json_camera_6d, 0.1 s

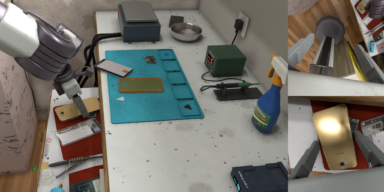R -224 36 1031, 20 70 69, 49 53 -69, 87. L -467 -300 744, -5 80 60, 81 38 -44, 104. Camera 676, 5 -80 -60
{"right": {"position": [-0.224, 0.036, 1.031], "rotation": [0.848, -0.476, 0.234, 0.490, 0.534, -0.690], "gripper": 0.087}, "left": {"position": [-0.467, -0.300, 0.744], "rotation": [0.584, -0.462, 0.667, 0.810, 0.383, -0.444], "gripper": 0.104}}

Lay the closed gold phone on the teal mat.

{"right": {"position": [-0.224, 0.037, 1.031], "rotation": [0.848, -0.476, 0.234, 0.490, 0.533, -0.690], "gripper": 0.073}, "left": {"position": [-0.467, -0.300, 0.745], "rotation": [0.584, -0.461, 0.668, 0.810, 0.383, -0.444], "gripper": 0.104}}
